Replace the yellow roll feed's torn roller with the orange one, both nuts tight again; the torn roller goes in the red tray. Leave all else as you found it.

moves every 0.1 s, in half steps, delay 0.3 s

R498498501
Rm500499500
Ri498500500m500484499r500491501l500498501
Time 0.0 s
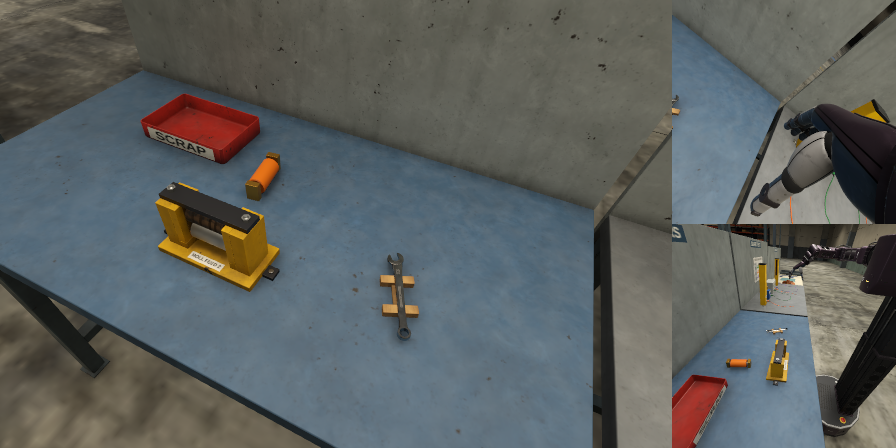C547 R575558296500600500552500585081t513490603i518589604m503590605r489590602l476588586e569515208

R496500501i496500500m500463488r500464495l502480506
Ri496500500m501453468r502446473l505455497
Ri497500500m502464463r502456456l506448473
Rm502484473l504466460
Rm501496488
Rm500498494l500500488
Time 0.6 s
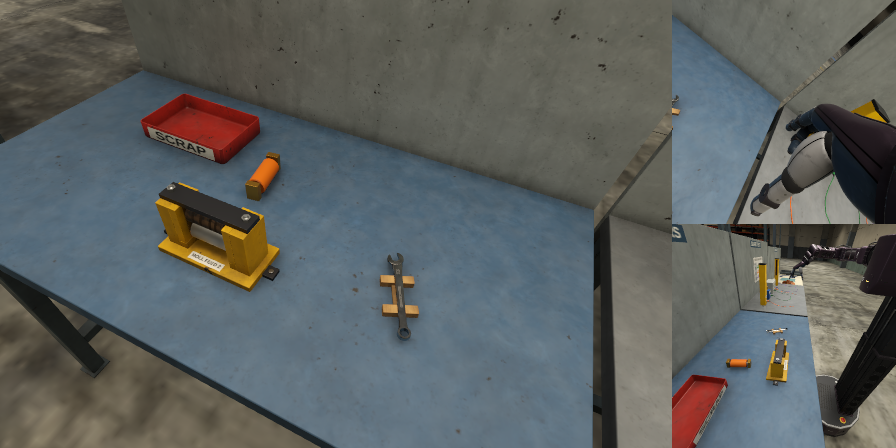C547 R575558296500600500552500585065t513490603i514589604m504545585r490543588l479555589e569515209

Rm500499496r500500498l501500497
R497502499m500500497r500500498l501500498
R497514499e499514498
R498528501r500500498l500500499e499530498
R498544501l500500499e499542498
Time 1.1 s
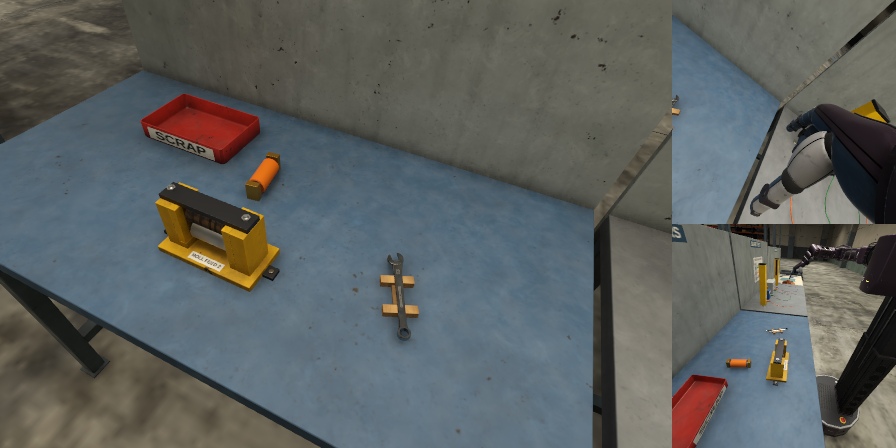C547 R575558296500600500552500585060t513489603i513589604m505536563r491533559l482532552e569515209

R498552501e499544498
R496548501l500501499e499542498
R496538501r500501499e501536497
R496536501e499540498
R498544501e499546498
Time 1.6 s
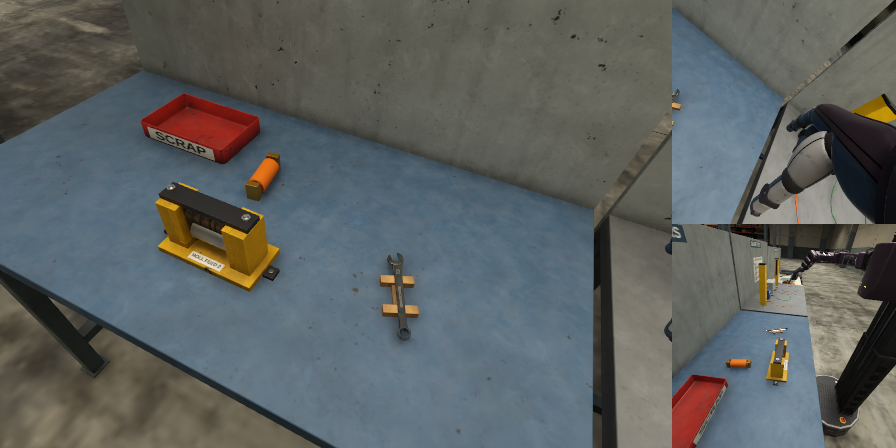C547 R575567296500600500552500585061t513489603i513589604m505537562r491533557l482532550e569521208

R498544501e499548498
R498540501e499544498
R497538499e499540498
R496536499e499538498
R498536501e499538498
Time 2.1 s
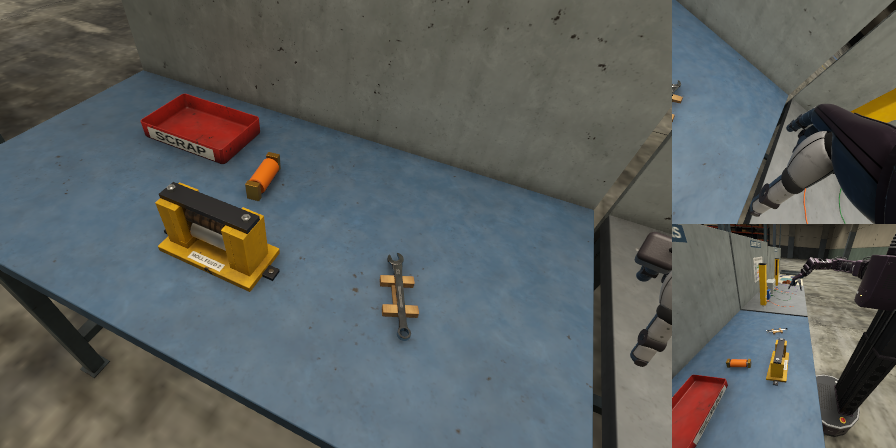C547 R575577296500600500552500585061t513489603i513589604m505537562r491534556l482533550e569532209

R498534501e501534497
R498536501e499538498
R496532501e499542498
R498520501e500532500
hold
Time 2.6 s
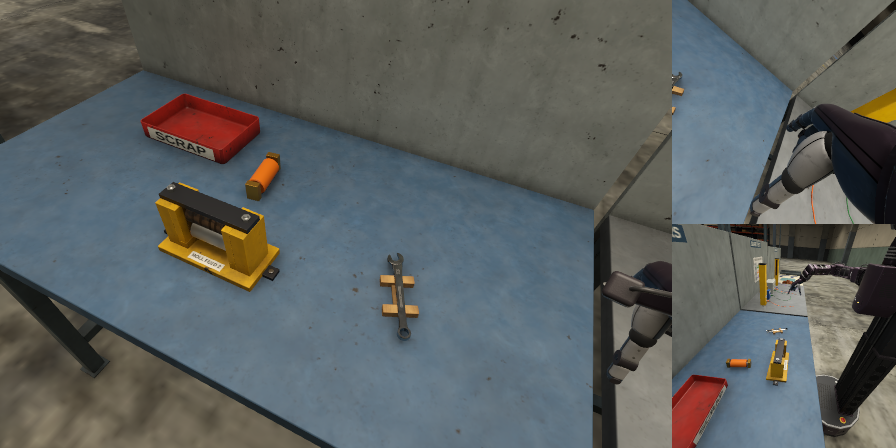C547 R575587296500600500552500585061t513489603i513589604m505537562r491534556l482533550e569541208

hold
hold
hold
hold
B500501503
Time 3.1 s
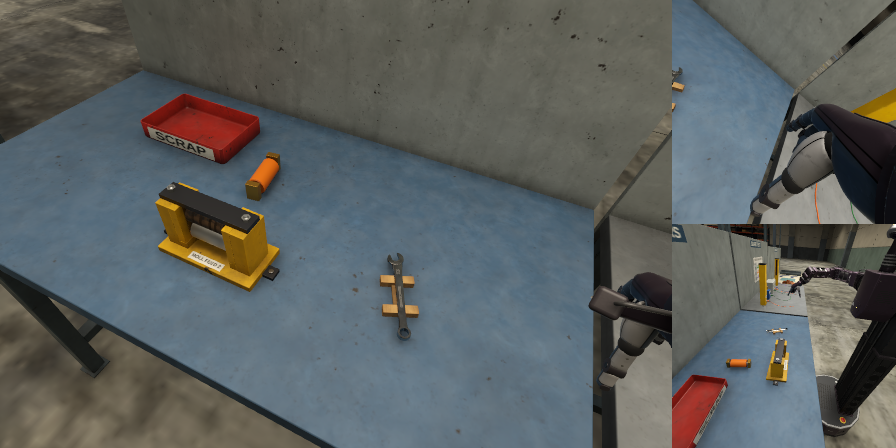C547 R575590296500600500552500585061t513489603i513589604m505537562r491534556l482533550e569547208

B500502511
B500505522
B501508534
B501511545
B501513555
B501515563
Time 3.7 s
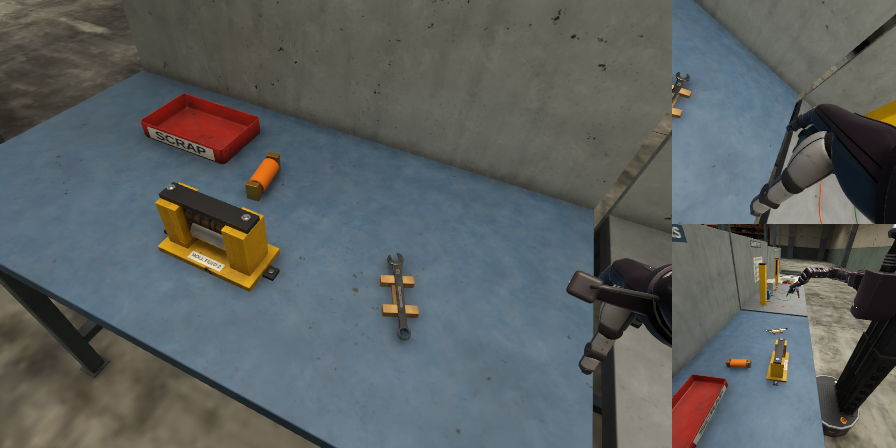C547 R571590302500600500548500587061t513489603i513589604m505537562r491534556l482533550e569547213

B501516570
B500517574
B500518578
B500519580
B501519578
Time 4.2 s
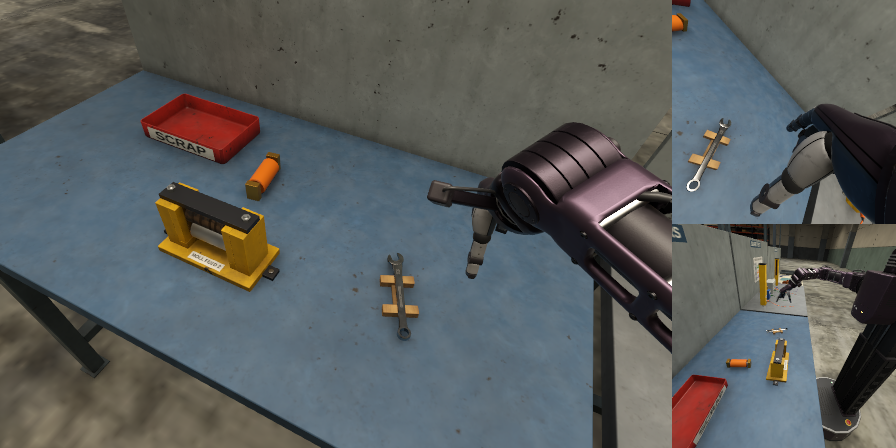C547 R545590332500600500528500596061t513489603i513589604m505537562r491534556l482533550e564547242

B501518576
B501517572
B500515567
B500514559
B501512549
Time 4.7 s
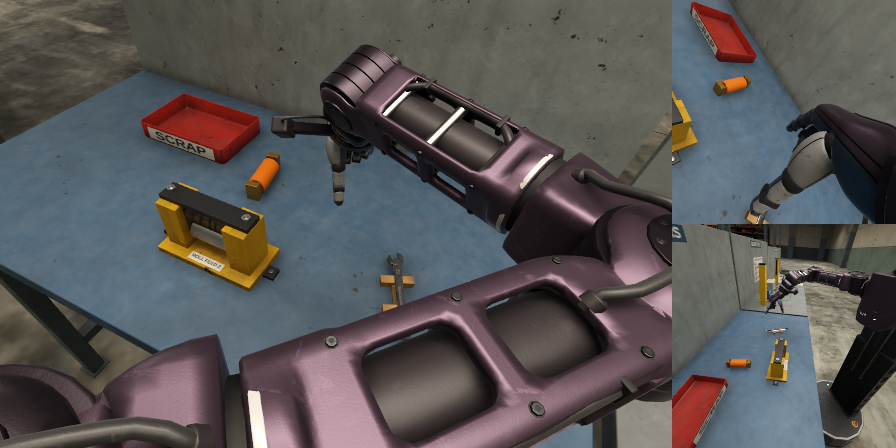C547 R502590360500600500499500600061t513489603i513589604m505537562r491534556l482533550e546547279

R499498496 B501509538
B500506528
B500504517
B501502508
B502501508
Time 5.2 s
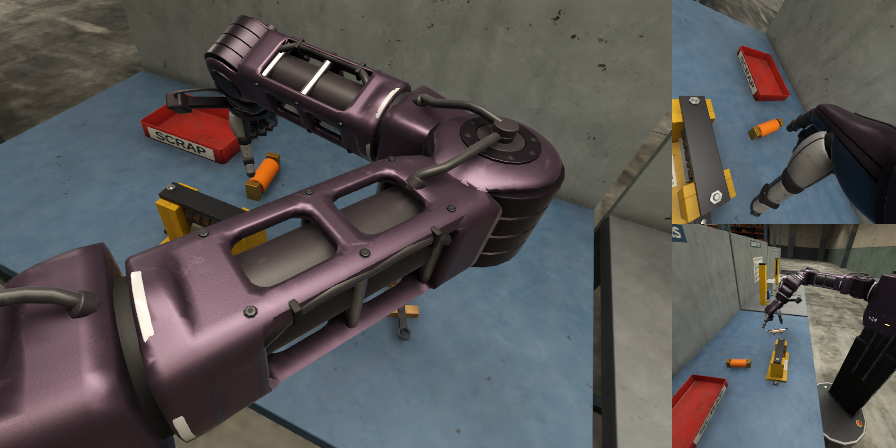C547 R471590370500600500480500598061t513489603i513589604m505537562r491534556l482533550e528547301

B504501518
B507502531
B510504543
B512505552
B514506561
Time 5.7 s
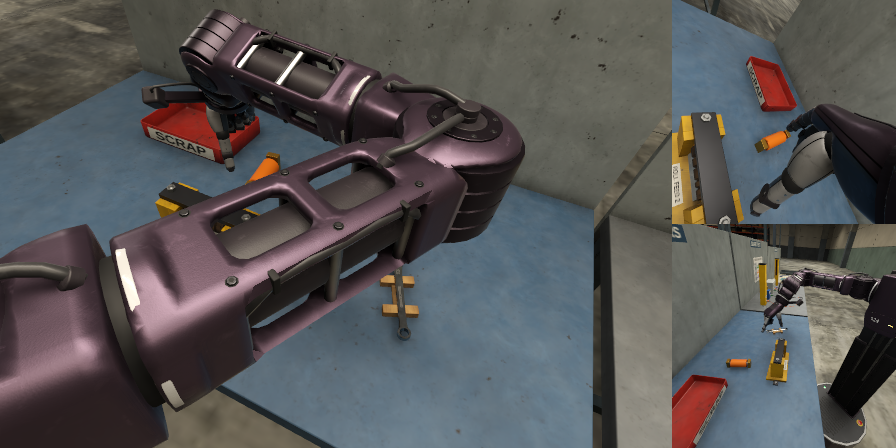C547 R463590373500600500475500597061t513489603i513589604m505537562r491534556l482533550e523547307

B515506568
B517507575
B517507578
B518508579
B518508579
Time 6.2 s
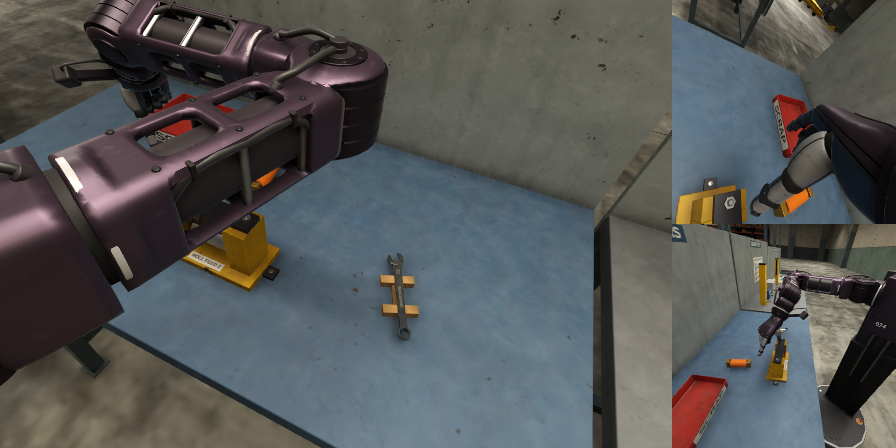C547 R427590384500600500454500589061t513489603i513589604m505537562r491534556l482533550e502547331

B517508578
B516507574
B515506569
B514505561
B512505552
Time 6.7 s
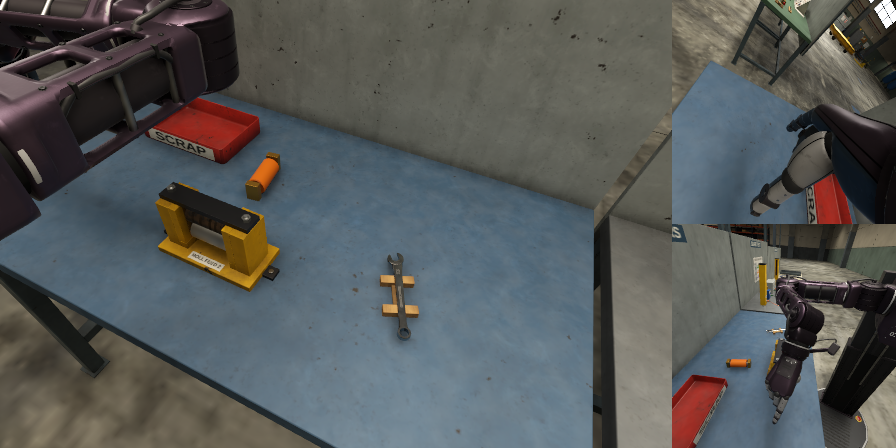C547 R377590386500600500431500572061t513489603i513589604m505537562r491534556l482533550e464547357

B510504543
B507503532
B505502521
B502501509
hold
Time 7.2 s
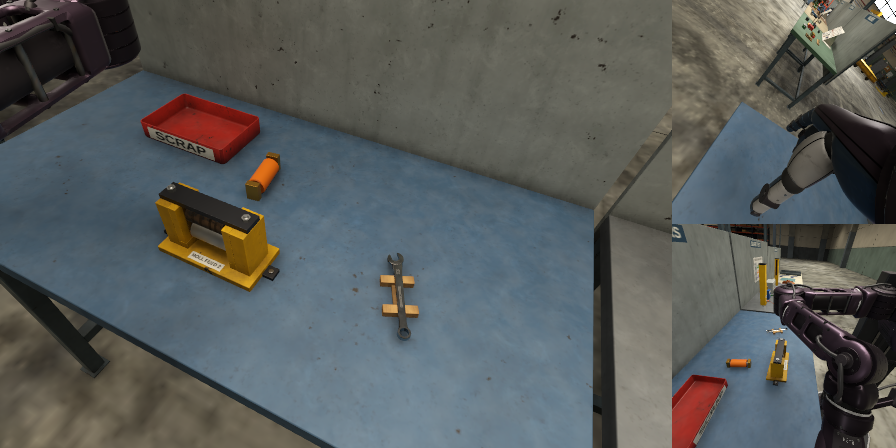C547 R343590379500600500418500557061t513489603i513589604m505537562r491534556l482533550e433547369

hold
R534500512501510502500t500508501i500492501 B500500500
R568502528501520504500t500511497i500489497
R613502547501530508500t500511495i500486491
R637502555503536514500t500512488i500488486
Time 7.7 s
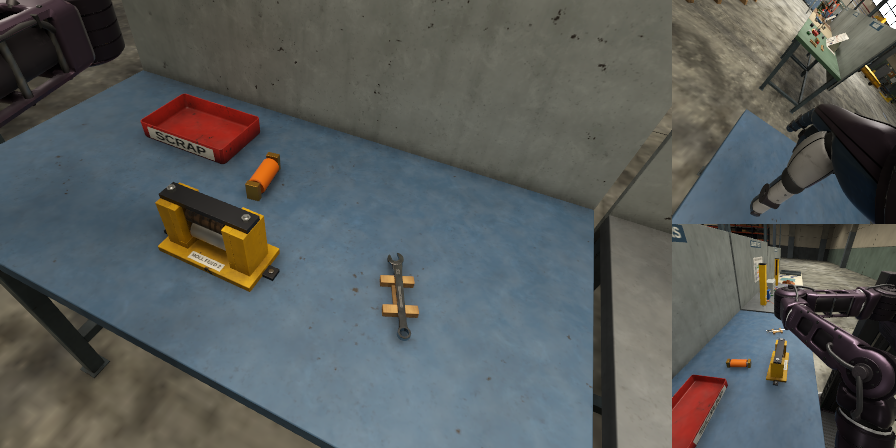C547 R340590378500600500416500555060t513490603i513589604m505537562r491534556l482533550e427547370

R649504560504540520500t500512489i500490490
R649504562508540523500t501512492i501490495
R650500564510536524500t501511496i501490499e618488406
R651498561515530525500t501509499i501489500e602494400
R655494553518522523500t500505499i500498499e591496394
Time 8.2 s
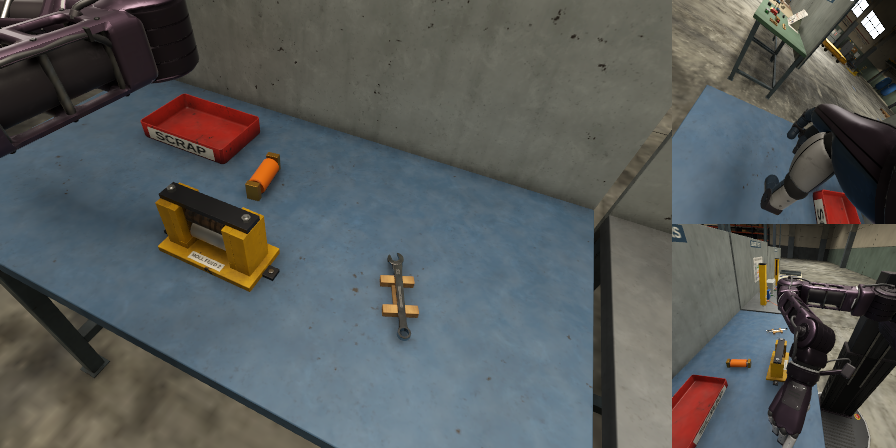C547 R369591391489599503435490576030t513510593i513568592m505537562r491534556l482533550e452546360

R651492540520514521500t500509497i501492496m500500498r500500498l500500499
R619492521517506513500t500504500i500497500m500499500r500500499l500500501
R587492507513500508500t500501499i501492498m500500499l501500500
R561496501509496503500t501510496i502485494m500500498r500500498l500500498
R556496498507496502500t501500500i500501501m500500501r500500501l500500501e502436476
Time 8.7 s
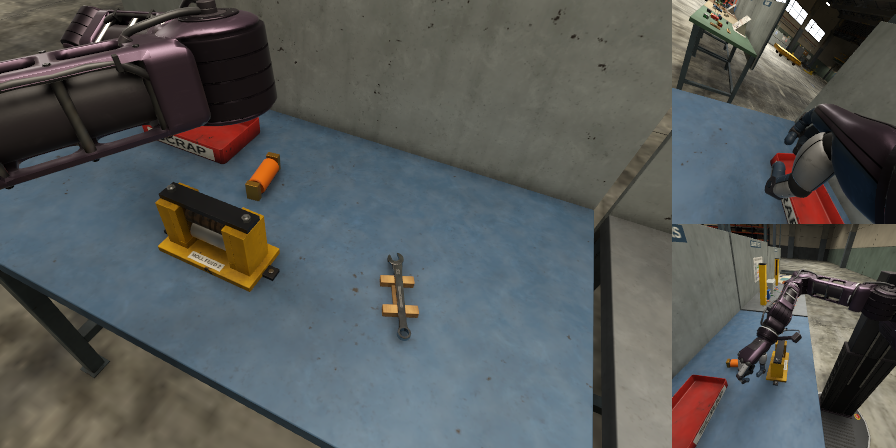C547 R405590405472594520455469584011t514523589i515556589m505537562r492534555l482533549e476543336

R558496497507496502500l500500501
R566496488508492499500t500495503m500500502e459374510
R571498478507488496500e450380515
R571502468503482495500e454412513
R575504460502480493500e466444507
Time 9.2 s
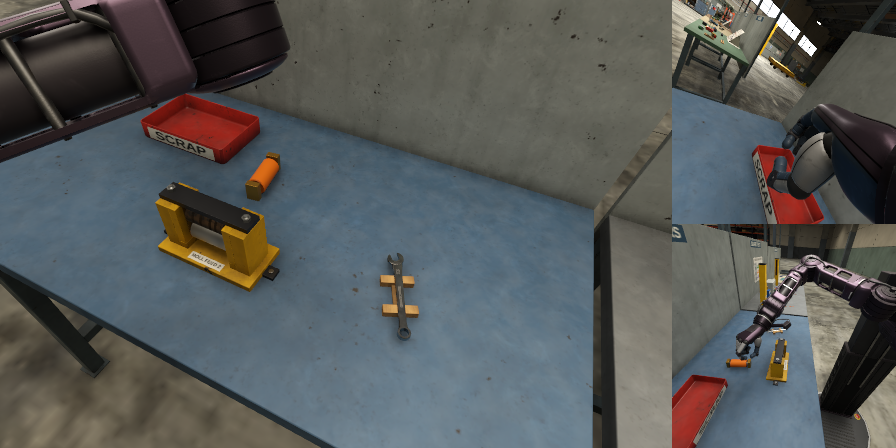C547 R422589405468591526454461580007t515525589i515553591m505536562r492534555l482533550e480530326

R591510438498474488500
R604518413494466481500
R607528390485462473500
R598536383481460468500
R584542385480460467500
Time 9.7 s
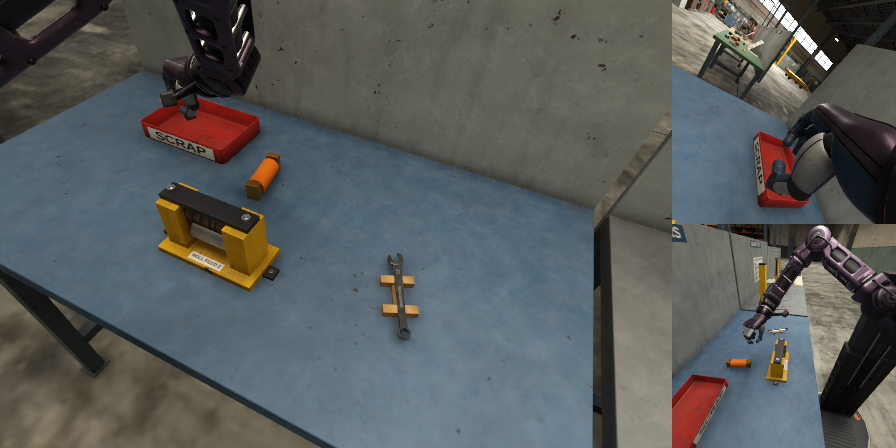C547 R443590395470593523439463570009t514524591i515555591m505536562r492534556l482533550e471509327

R570544394482460466500
R551542413486466471500
R535536435492472475500
R517522463495484485500
R503510484497492492500
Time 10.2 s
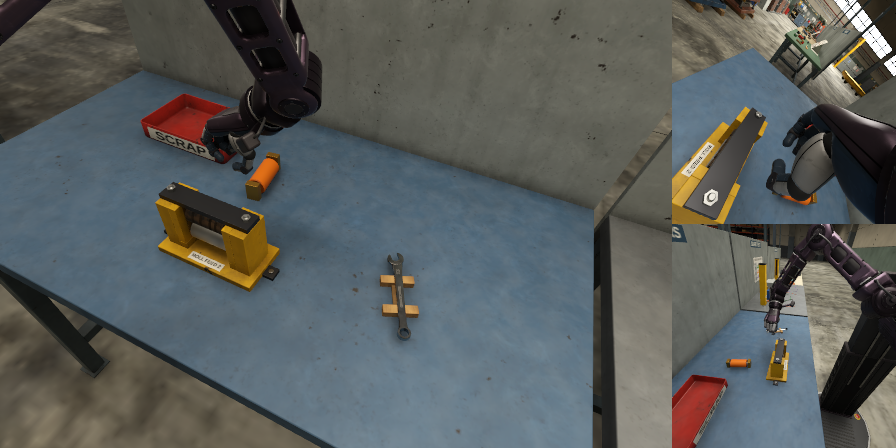C547 R466599368491600503413491548009t514523591i515555591m505536562r492534556l482533550e467504327

hold
hold
hold
hold
hold
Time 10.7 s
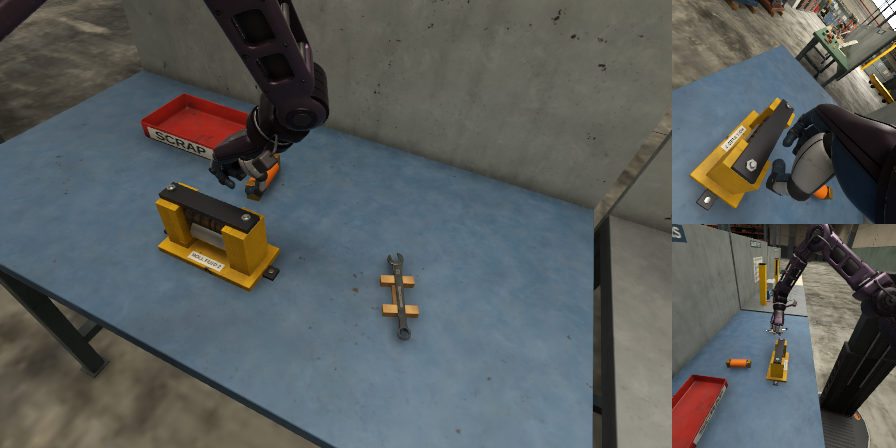C547 R470603361500600500408500539009t514523591i515555591m505536562r492534556l482533550e467504328

R494498500
hold
hold
R496500499
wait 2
R503510489500504500500
R506524481500508500500
R506536481
R503540489502504499500
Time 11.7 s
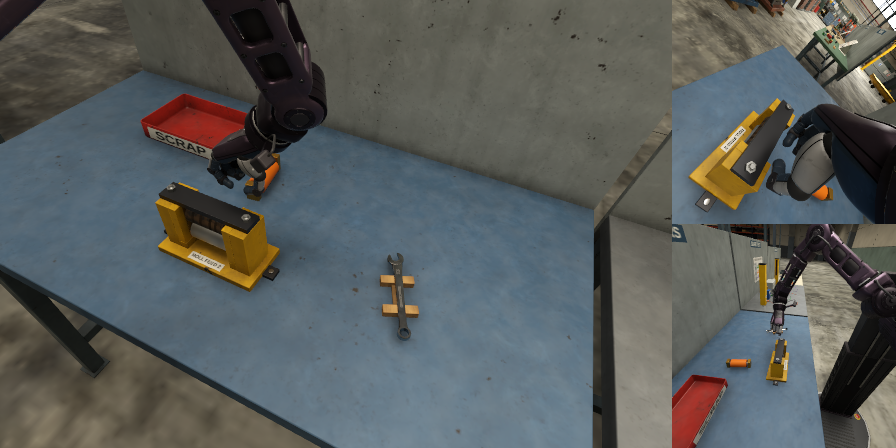C547 R469603361500600500408500539009t514523591i515555591m505536562r492534556l482533550e467504328

R499536496
R497530499
R497526499
R497522499t500505500i500496501
R497512499
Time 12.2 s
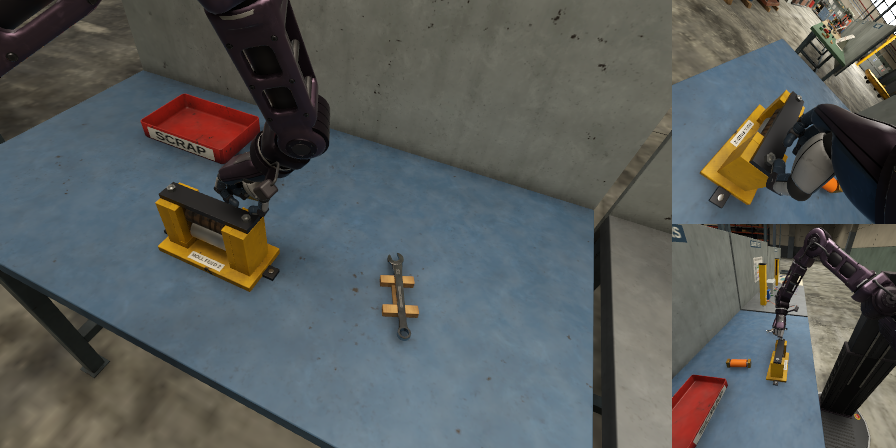C547 R471611358499600501410499543009t514523591i515555591m505536562r492534556l482533550e471510327

Ri500495500
Rt500498500i501494500
R496500499i501494500
Rt500499499i500499499
Rt500503498i500497497m500500499r500500499l500500499
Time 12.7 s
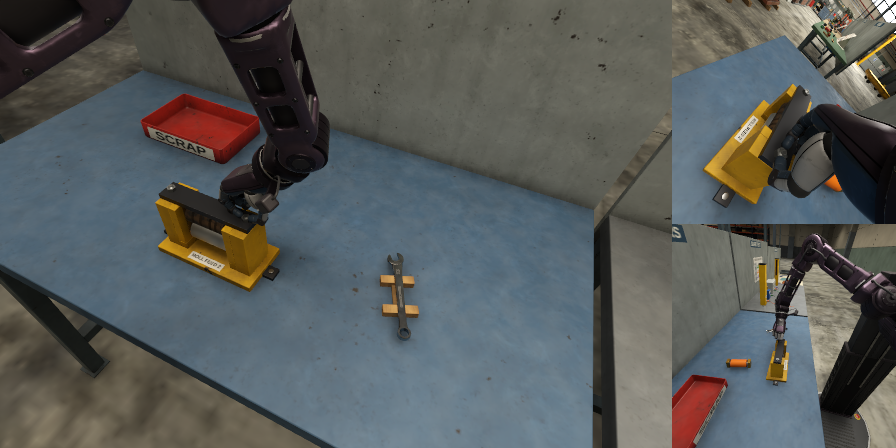C547 R471616358500600501410499543004t514527591i515551592m505536562r492534556l482533550e473513328

Rt501506497i501496496m500500497r500500497l500500498
Rt501506498i501495497l501500498
R497498499499492498500t501506498i501493497m500500497l501500498
R496498499499454498500m500500497r500500498l501500498
R496498499500414500500r500500498
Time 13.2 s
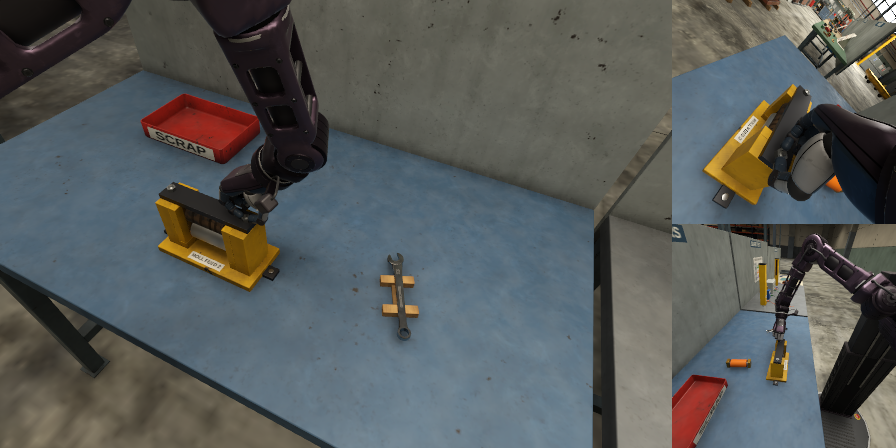C547 R471616358500600501410499543003t514526590i515548591m505536561r492534554l482533549e473513328

R496500499500390500500m500500497r500500498l500500498
R496500499499384498500r500500498l500500498
R496500499499382498500
R496500499499382498500m500500498r500500498l500501498
R497500499500382500500
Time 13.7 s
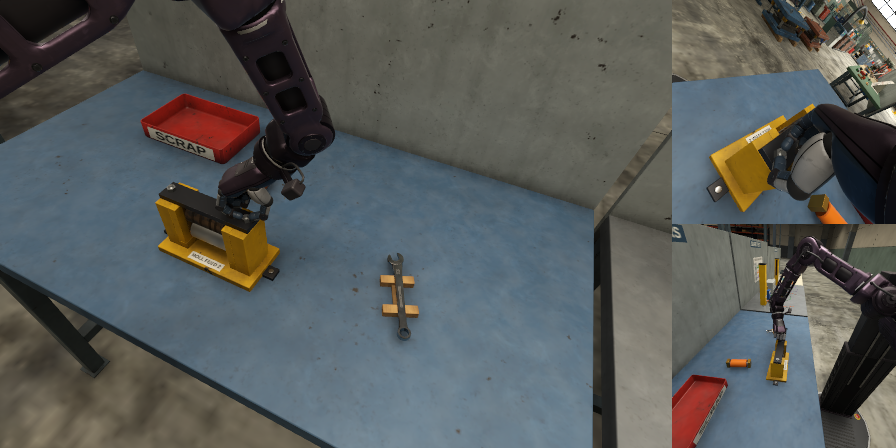C547 R471615358500600501400500498003t515527590i515548592m505536557r492534551l482533546e469516335

R497500499500382500500
R497500499500382500500m500501498r500501499l500501499
R497500499499382498500e476488516
R497500499499380498500
R498500501502380499500
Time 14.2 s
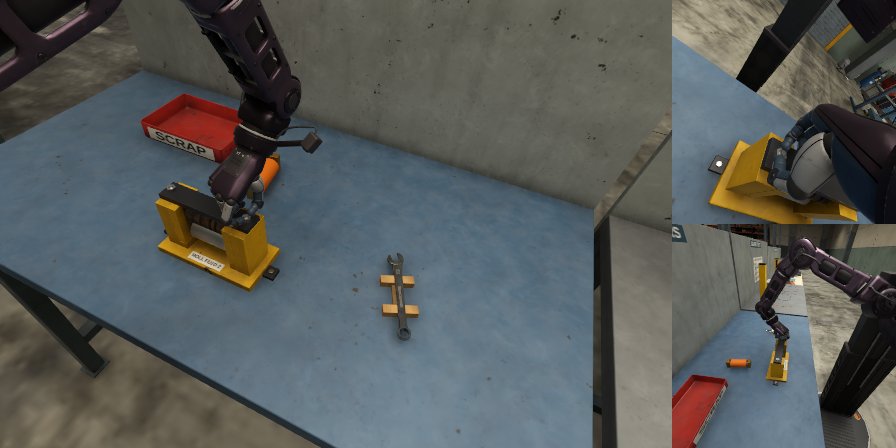C547 R470615357500600501448500415003t515527590i515548592m506536554r492533549l482534544e461518346

R498500501500382500500t499506498r500501499
R498500501500382500500
R498500501500382500500e466472507
R496500501500390500500t500504498i501494497
R494500500501428502500t501501499i501498499
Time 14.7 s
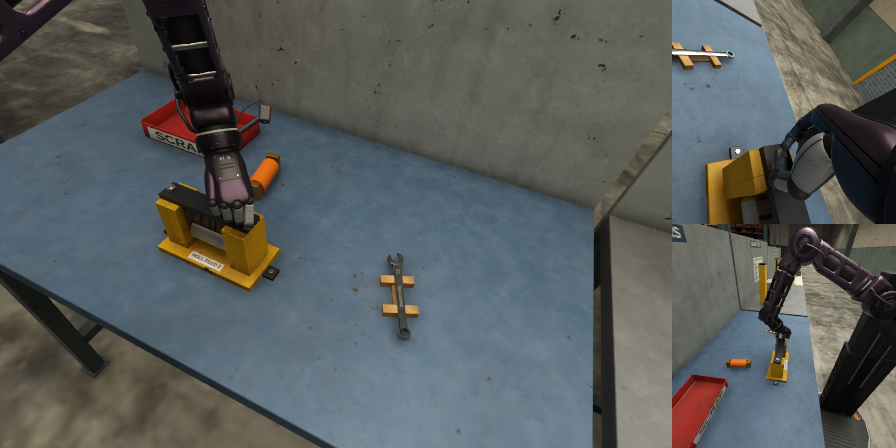C547 R471615357501600500543500410003t515527590i515549592m506537553r492535548l482535543e455512348

R494500500501480502500t501499500i500501500
R496500499500542500500t500496500i499503500
R496500499500588500500t500496501
R494500500501612502500t500497500e536530494
R494500500501620502500t500501500i500502499r500500501
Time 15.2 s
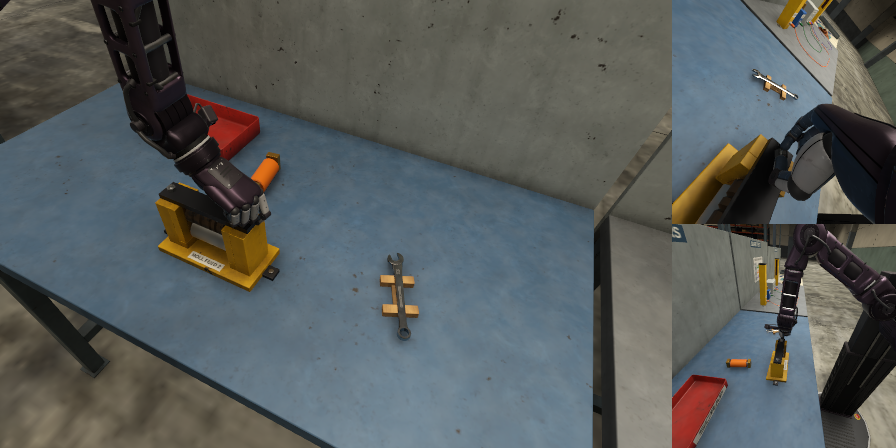C547 R471615357500600501591500459004t514527589i515550592m506537553r492535547l482535543e448507350

R494500500501620502500t500501500
R494500500501620502500
R496500501501620502500i500501500m500499503r500500502l500499502
R496500501501620502500m500500505r500500503l500499503
R498498501500620500500m500500505r500499503l500499502
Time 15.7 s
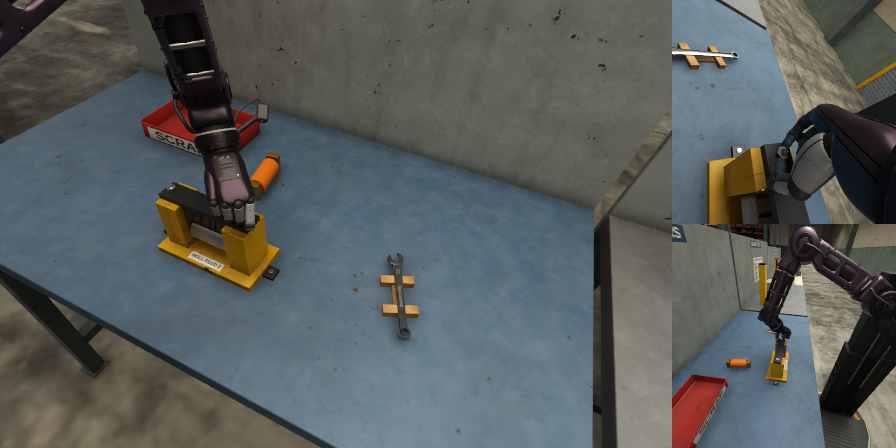C547 R470616357500600501528501404008t514525590i515553592m506537553r492535548l482535543e455513349

R498498501501618502500m500500505l501498503e533514474
R498498501501618502500m500500505r500500502
R498500501501618502500r500500502l501499503
R500498500500620500500
R498498501500618500500r500500502
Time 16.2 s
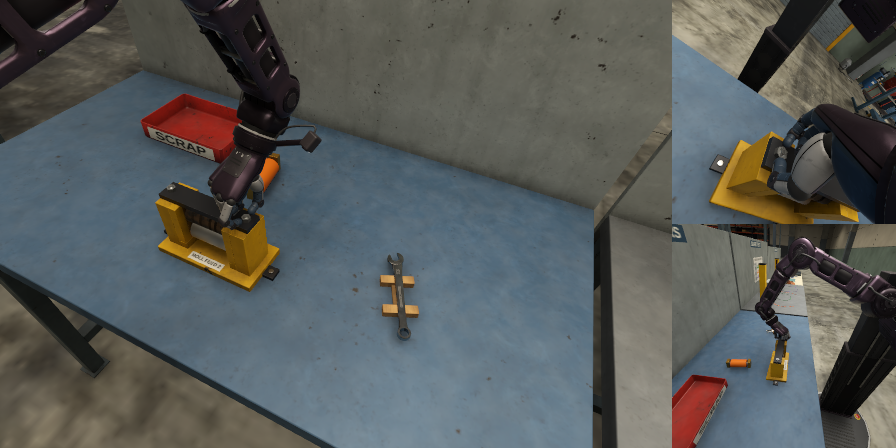C547 R470616358501600501432501426008t514525590i515554592m506537558r492534551l482533546e462518345

R500498500501620502500l500500501
R499498498503612501500t500504500i500495500r500499502
R499498498500574500500
R497498499500530500500
Rt500498500i500497500
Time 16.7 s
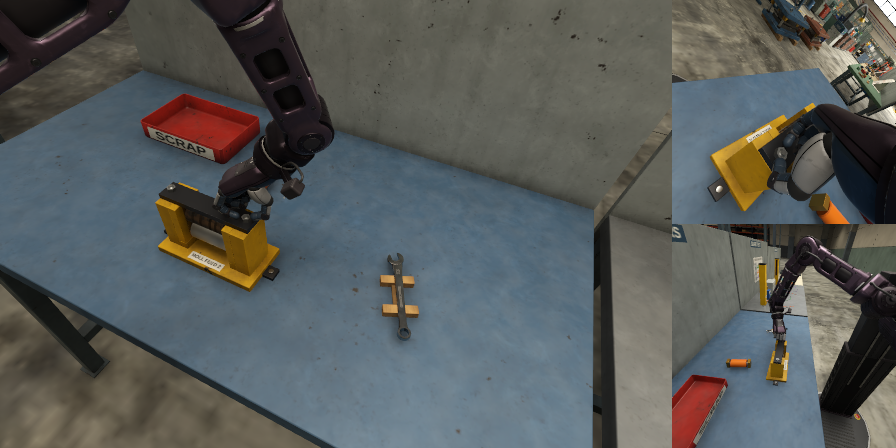C547 R471616358500600500402500518008t514525590i515554592m506537562r492534554l483532549e470515334

R496500501502488499500t501500499i501498498
R496500499502452499500t501503498i501496497m500500498r500501498l500501499
R496500499499412498500t501506497i501495497m500500497r500500497l501500498
R494500500499388498500
R494500500499382498500t500506498i501494498m500500497r500500498l501500498
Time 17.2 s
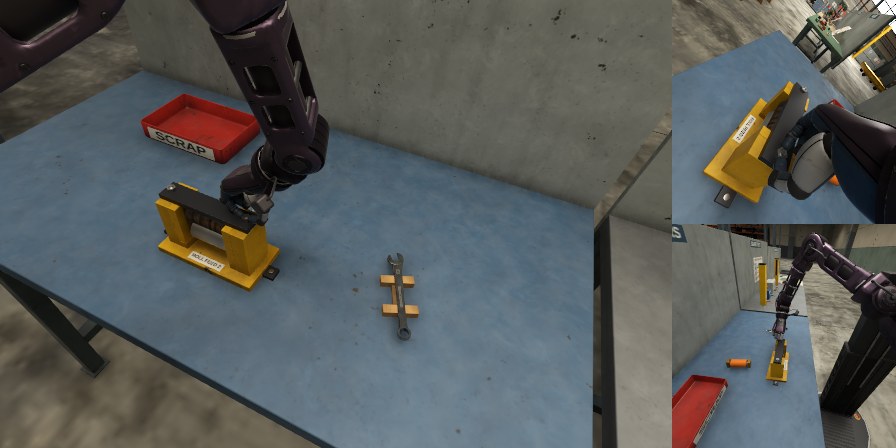C547 R471616358500600501412500547005t514526590i515549592m506537562r492533555l482532550e472513329

R495500497500380500500r500500498l500500498
R495500497497378499500t500507498m500500497r499500498l500500498
R495500497499380498500r499500498l500500498
R495502497499380498500e473500528
R495502497500380500500m500500498r500501498l500501498
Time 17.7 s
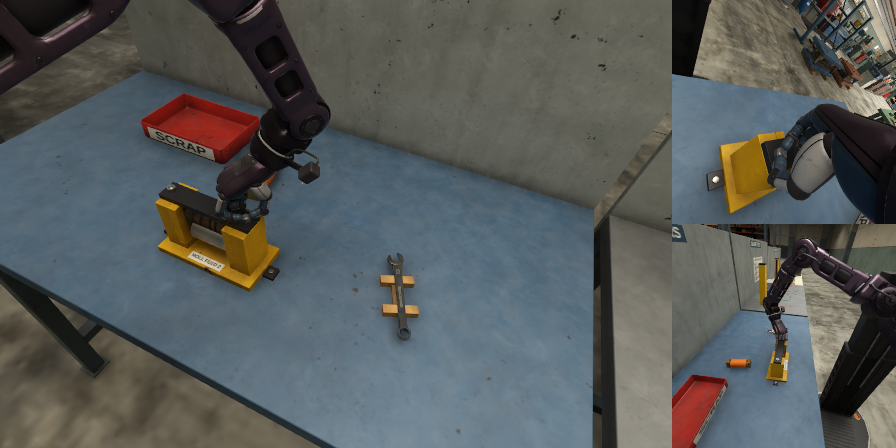C547 R470615358500600501407500462003t515527590i515549591m506537558r492534552l483533547e465517341

R497502499500380500500
R497502499500380500500
R497500499499380498500m500501498r500501498l500501499
R497500499500380500500
R497500499500380500500e468472506
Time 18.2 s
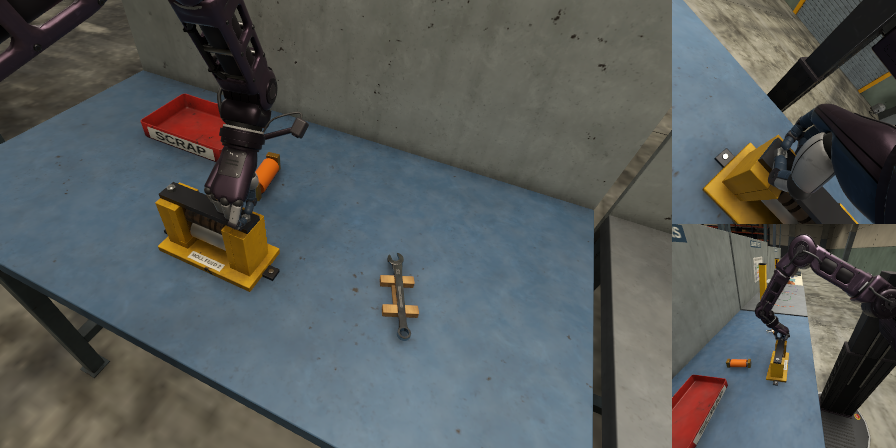C547 R470615357500600500483500402003t515527590i515549591m506537555r492534549l482533544e458516347

R498500501500380500500
R498500501500390500500t501505498i501495498r500501500
R496502501500428500500t500501499i500498499
Rt500499500i500501500r500499500
R496500501500496500500t500496500i500503500r500499500
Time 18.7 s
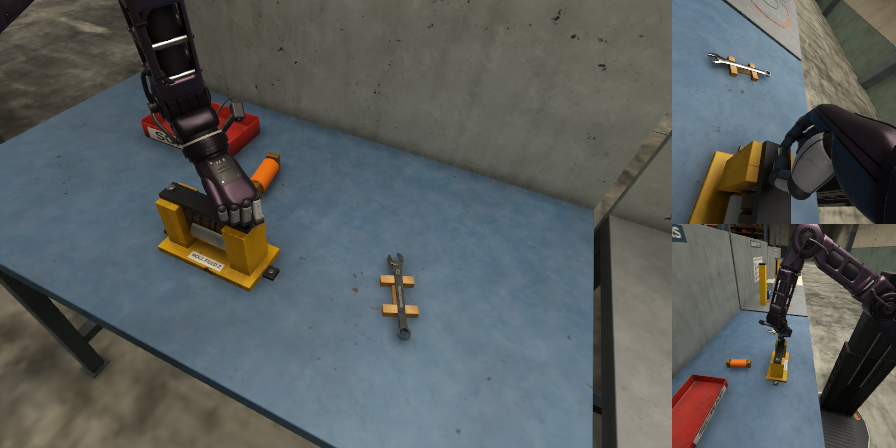C547 R471615357500600501575500434003t514528590i515549592m506538553r492535547l482534543e450509350

hold
Rt500498500
hold
hold
R499500498
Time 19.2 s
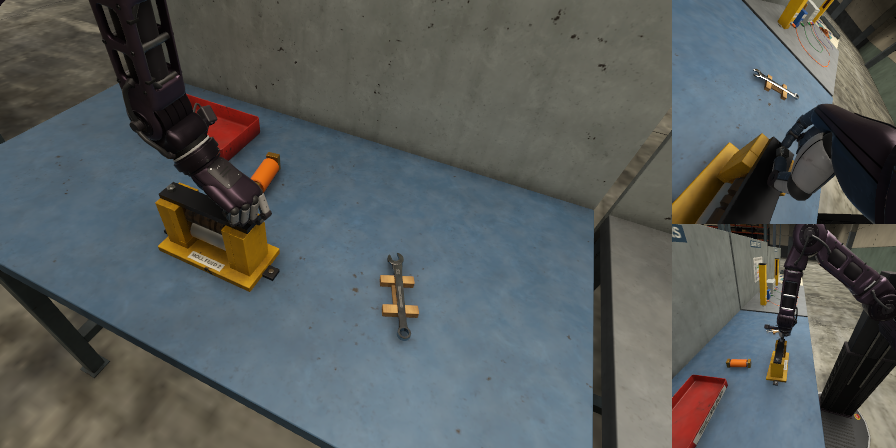C547 R471616357500600500592500460008t514525590i515553592m506538553r492534547l482534543e447507350

R499500498500508500500
R499500496500546500500
R499498496500588500500e530524494
R497500497500612500500i499501500m500499504r500500503l500500502
R496500499501618502500t500500501m500498506l500499503
R496500499501620502500m500498506r500499506l501498503
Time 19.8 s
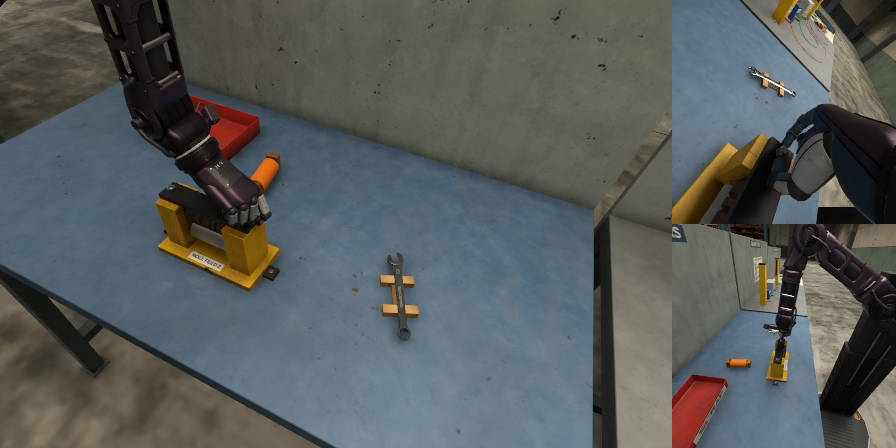C547 R471616357500600500587500450008t514525590i515553592m506538553r492534547l482534543e448507350

R494500500501620502500m500500505l501498503
R494500502500620500500
R496500501500618500500
R499498503501618502500r500500501l500500501e535522480
R498498501501620502500m500500501
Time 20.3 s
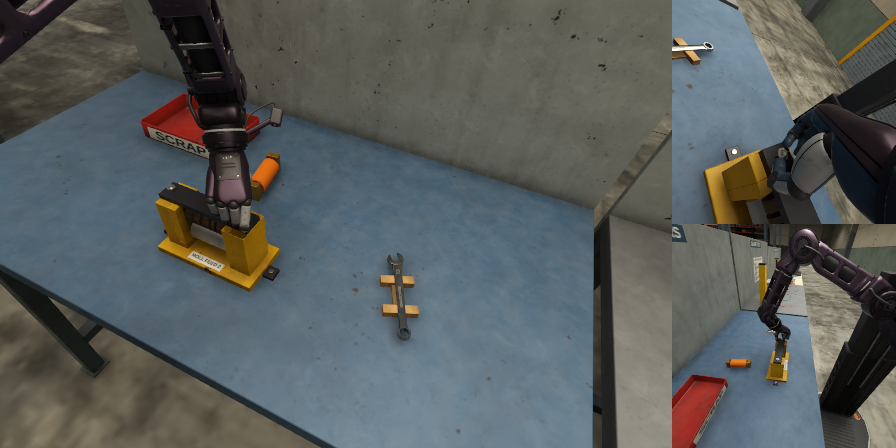C547 R470616357500600501506501400008t514525591i515554592m506536559r492533553l482533547e456514348

R498498501501620502500
R498500501500620500500l500500501
R499498503500618500500
R498498501503618501500r500500501
R500498500503620501500l500501501
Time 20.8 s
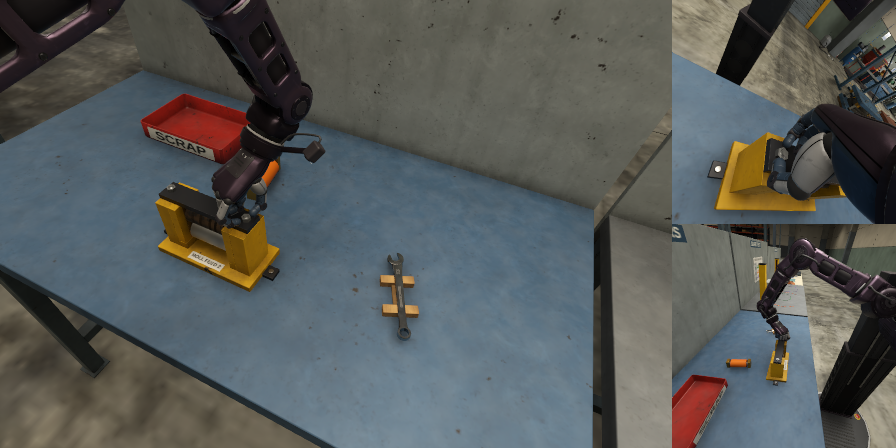C547 R470616357500600500419500442008t514525591i515554592m506537561r492533554l482532548e464518344

R499498498501612502500t500504500i501495500m500500501
R499498498500572500500t500500499
Rt500499500i501495500
Ri500499499
R496500501500490500500t500502499i500497498m500500499r500500499
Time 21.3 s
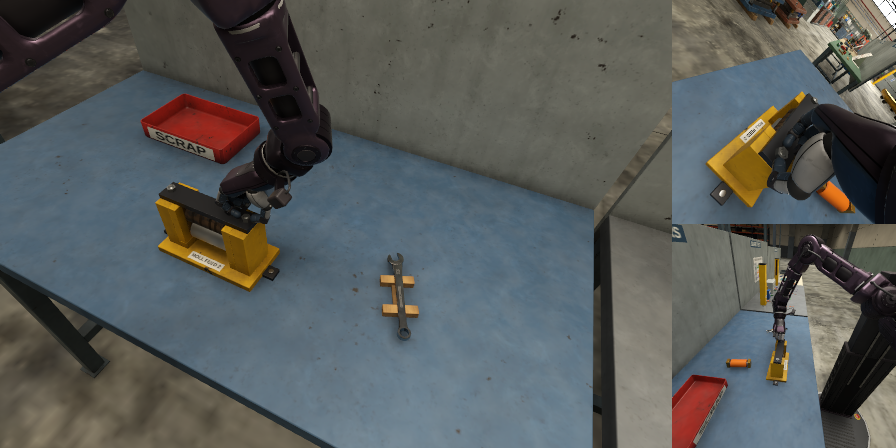C547 R471616358500600500407500537007t514526591i515553592m506537562r492533555l482533550e471513331

R497500499500452500500t501506498i501495497m500500497r500500498l500500498
R495498497500412500500t501507497i501494497r500500497
R494500500499388498500m500500497l501500498
R493500498499380498500t500506498i501493497m500500497r500500498l501501498
R494500496500380500500t500506498r500500498
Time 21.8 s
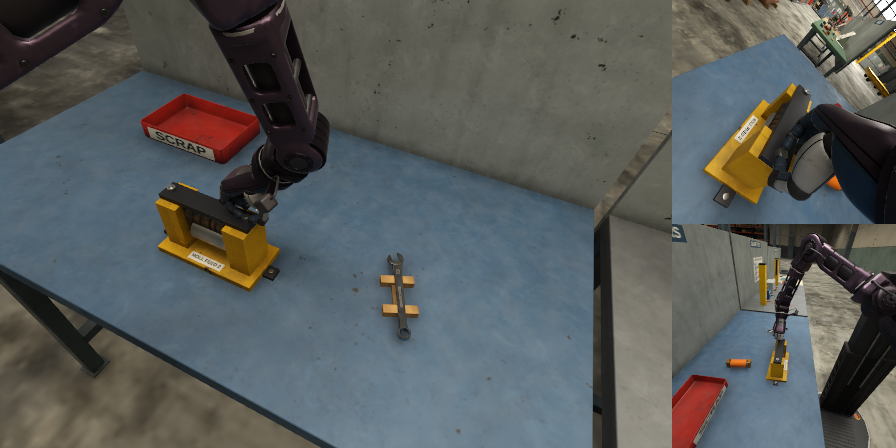C547 R471616358500600501408500538004t514527590i515549591m506537561r492533555l482533549e471513331

R496498495500380500500m500500497r500500498l500500498
R497500497500382500500r500500498l500500498
R497500497499380498500
R497500497499382498500m500500498r500500498l500500498e475492519
R497500497499380498500
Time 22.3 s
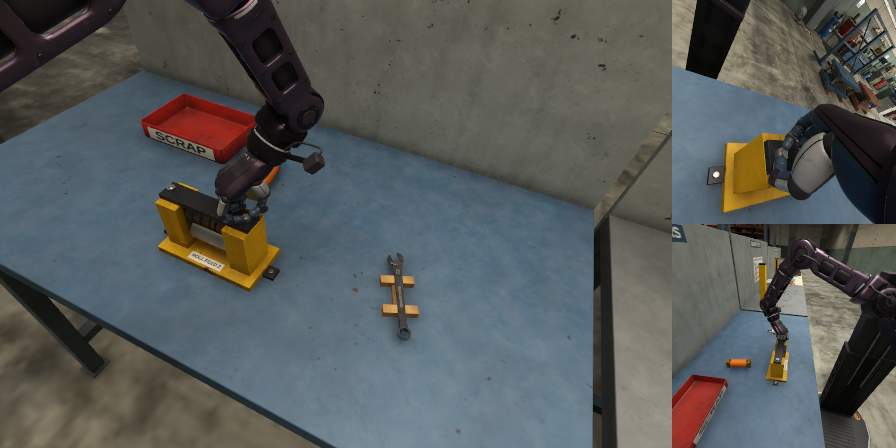C547 R470616358500600501417500445003t514527590i515549592m506537557r492533551l483534546e463518343

R499500496500382500500
R499500496500380500500m500501498r499501499l500501499
R499500496499382498500
R501500497499382498500
R501498497501380497500e463472508
